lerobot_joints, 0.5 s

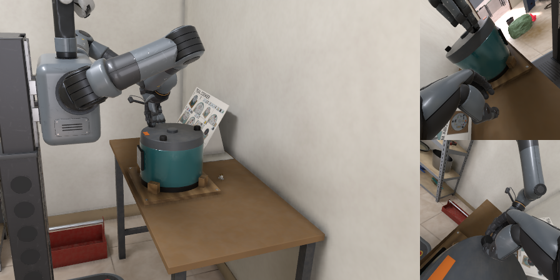R joints 112 40 -99 125 97 -25 10, 358 153 234, 0 -1 -100, -9 100 -1, 17, tips 17 32 123, 25 66 125, 6 64 124, -14 42 57. L joints 60 104 -84 120 135 -44 -79, 409 329 114, 1 0 -100, -17 99 0, 29, tips 17 -24 123, 26 -70 125, 6 -69 124, -13 -40 67. Torso joints 609. Base. Camera 5 -1300 682, 36 87 -33, 93 -37 5
{"right_j1.pos": 111.8, "right_j2.pos": 39.6, "right_j3.pos": -99.0, "right_j4.pos": 124.7, "right_j5.pos": 96.6, "right_j6.pos": -25.3, "right_j7.pos": 10.2, "right_grip.pos": 17, "right_thumb_x.pos": 17.1, "right_thumb_y.pos": 31.7, "right_thumb_z.pos": 122.8, "right_index_x.pos": 25.2, "right_index_y.pos": 66.0, "right_index_z.pos": 124.7, "right_middle_x.pos": 5.6, "right_middle_y.pos": 64.0, "right_middle_z.pos": 124.1, "right_ring_x.pos": -13.5, "right_ring_y.pos": 42.4, "right_ring_z.pos": 56.8, "left_j1.pos": 60.2, "left_j2.pos": 104.5, "left_j3.pos": -84.3, "left_j4.pos": 119.9, "left_j5.pos": 134.5, "left_j6.pos": -44.3, "left_j7.pos": -78.8, "left_grip.pos": 30, "left_thumb_x.pos": 16.7, "left_thumb_y.pos": -24.0, "left_thumb_z.pos": 123.4, "left_index_x.pos": 25.6, "left_index_y.pos": -69.7, "left_index_z.pos": 124.6, "left_middle_x.pos": 5.6, "left_middle_y.pos": -69.2, "left_middle_z.pos": 124.1, "left_ring_x.pos": -13.1, "left_ring_y.pos": -40.0, "left_ring_z.pos": 66.6, "t1.pos": 609.2, "forward.pos": 0.0, "left.pos": 0.0, "turn_left.pos": 0.0}

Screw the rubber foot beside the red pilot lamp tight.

{"right_j1.pos": 110.6, "right_j2.pos": 39.2, "right_j3.pos": -101.9, "right_j4.pos": 131.8, "right_j5.pos": 53.8, "right_j6.pos": -40.1, "right_j7.pos": 76.5, "right_grip.pos": 2, "right_thumb_x.pos": 21.5, "right_thumb_y.pos": 65.6, "right_thumb_z.pos": 107.0, "right_index_x.pos": 23.3, "right_index_y.pos": 46.7, "right_index_z.pos": 118.2, "right_middle_x.pos": 5.6, "right_middle_y.pos": 47.6, "right_middle_z.pos": 116.4, "right_ring_x.pos": -13.3, "right_ring_y.pos": 41.7, "right_ring_z.pos": 57.4, "left_j1.pos": 60.2, "left_j2.pos": 104.5, "left_j3.pos": -84.3, "left_j4.pos": 119.8, "left_j5.pos": 134.7, "left_j6.pos": -44.4, "left_j7.pos": -78.9, "left_grip.pos": 30, "left_thumb_x.pos": 16.6, "left_thumb_y.pos": -23.8, "left_thumb_z.pos": 123.4, "left_index_x.pos": 25.8, "left_index_y.pos": -69.1, "left_index_z.pos": 124.6, "left_middle_x.pos": 5.6, "left_middle_y.pos": -69.4, "left_middle_z.pos": 124.1, "left_ring_x.pos": -13.2, "left_ring_y.pos": -40.0, "left_ring_z.pos": 66.7, "t1.pos": 608.4, "forward.pos": 0.1, "left.pos": 0.0, "turn_left.pos": 0.0}
